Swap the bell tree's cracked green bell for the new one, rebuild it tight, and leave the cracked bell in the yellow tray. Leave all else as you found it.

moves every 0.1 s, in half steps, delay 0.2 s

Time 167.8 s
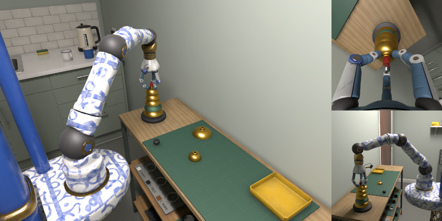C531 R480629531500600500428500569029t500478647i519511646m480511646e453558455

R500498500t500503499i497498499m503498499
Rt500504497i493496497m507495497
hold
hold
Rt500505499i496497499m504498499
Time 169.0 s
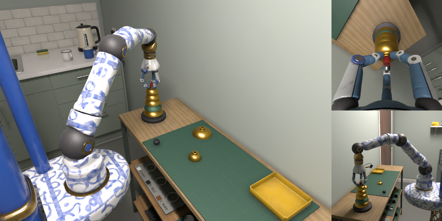C531 R480629531500600500428500569017t500484646i515508645m485508645e453558455

R500470500
R500434500
R502410497
R505404494500502500500
R517424473500506500500
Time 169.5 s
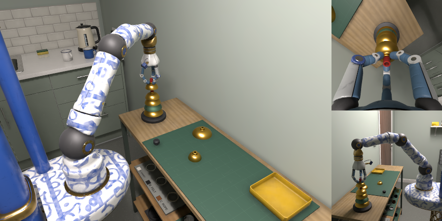C531 R480620531500600500428500569017t500484646i514508645m485508645e453558454

R539462440498512499500
R555490414500518500500
R561506406500520500500
R559518409500520500500
R555532414497520500500
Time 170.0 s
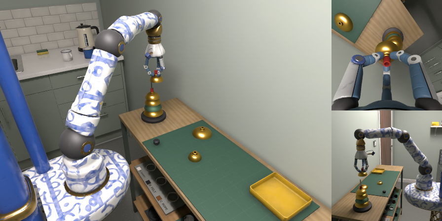C531 R490608515500600501436499577017t500484646i514508645m485508645e453551443

R552546419497520500500
R548560424498522499500
R545568429500522500500
R542572432500520500500
R542574432500520500500
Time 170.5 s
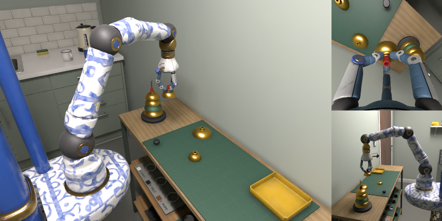C531 R503622495500600500452500588017t500484646i514508645m485508645e453546432

R541574433498520499500
R541574433498520499500
R541574433500520500500
R541574433500520500500
R542574436500522500500
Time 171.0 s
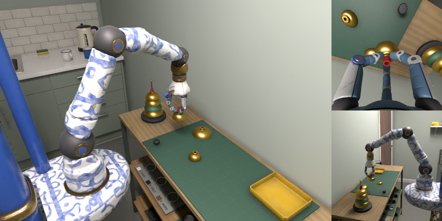C531 R513640479500600500467500594017t500484646i514508645m485508645e457547429

R533580448498518499500
R523590462
R513576479
R504540491501500498500
hold
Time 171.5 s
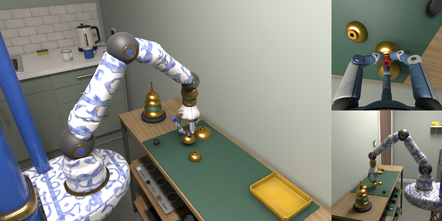C531 R522661466499600499480500598017t500484646i514508645m485508645e466551429

hold
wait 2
R500498500
hold
R499498502
hold
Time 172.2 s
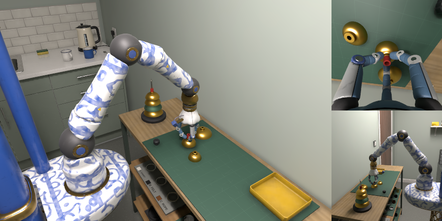C531 R522664466500600500480500598017t500484646i514508645m485508645e468553430

hold
hold
R501508498
R501514498t500507497i493495496m508496496
R501512498t500502499i498498499m503499499
R500504500t500499500i501500500m499500500
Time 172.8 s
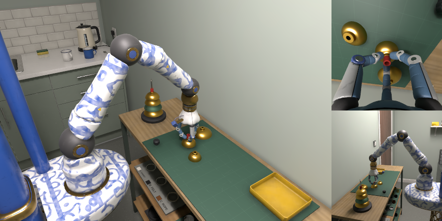C531 R522665466500600500480500598017t500484646i514508645m485508645e469553430

Rt500499500i501501500m499500500
Rt500498500i501501500m498501500
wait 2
Rt500498500i501501500
Ri502501501m499501501
R500498500t500498501i502501501
R500494500t500498501i502501501m499501501
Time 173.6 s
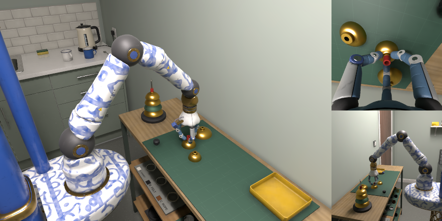C531 R522666466500600500480500598024t500480646i517510646m482510645e469554430

hold
Rt500499500m499501500
hold
hold
R499456502
R496412505
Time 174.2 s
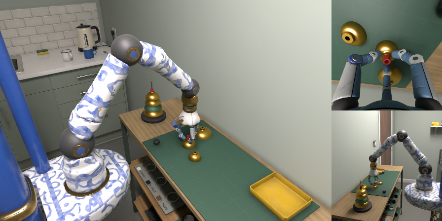C531 R522665466500600500480500598028t500478647i519511646m481511646e468553430

R483396523500494500500
R472410542499488502500
R462422562499482502500
R455428571500480500500
R453430575500478500500
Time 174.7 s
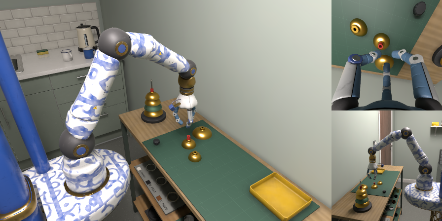C531 R517643473500600500473500596028t500477647i519511646m481511646e459547428

R453434575499478502500
R453434575499478502500
R453434575500478500500
R450436575502478501500
R451440578502478501500
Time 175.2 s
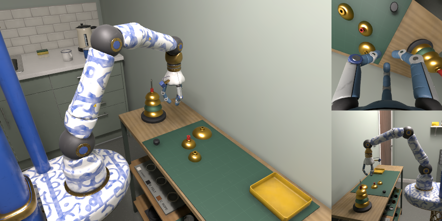C531 R505625493501600499455501589028t500477647i519511646m481511646e454546432

R447450583499478502500
R445460586500478500500
R441476591502478501500
R440488592502480501500
R442496594500480500500
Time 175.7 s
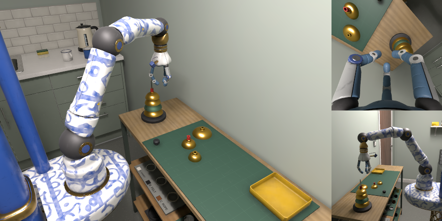C531 R492614512500600500439501580028t500477647i519511646m481511646e453549439

R443500588500480500500
R464502556
R486502522502494501500
R500500500
hold
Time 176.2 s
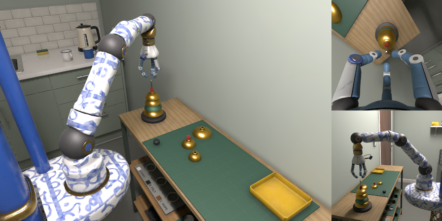C531 R479613531500600499428501570028t500477647i519511646m481511646e453559455

R500504500
R500526500
R501552498e495494496
R501568498e497496498
R500570500
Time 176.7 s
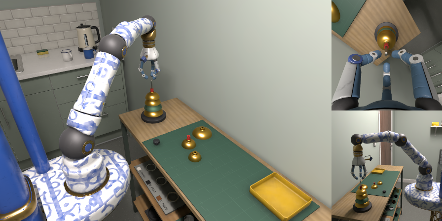C531 R480618531500600500428500569028t500477647i519511646m481511646e452558455

R501568498
R501564498
R500548497
R498530499
R500512500
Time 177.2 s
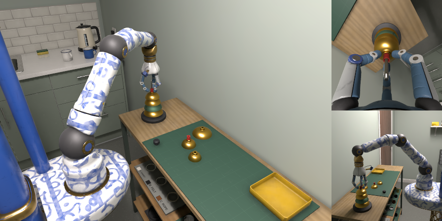C531 R480635531500600499428500569028t500477647i519511646m481511646e453559455

hold
Rm500500501
Ri501501500
Rt500503500m501499501
R500500500t500505500m504498500
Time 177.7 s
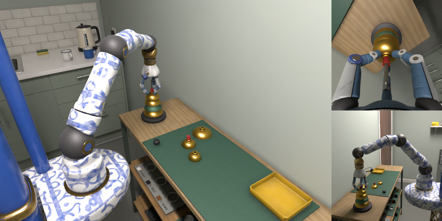C531 R479636531500600500428500569029t500477647i519511646m481511646e454559455

R500498500t500501500
Rm505497500
Rm504497500
Rm504497500
Rm505497500
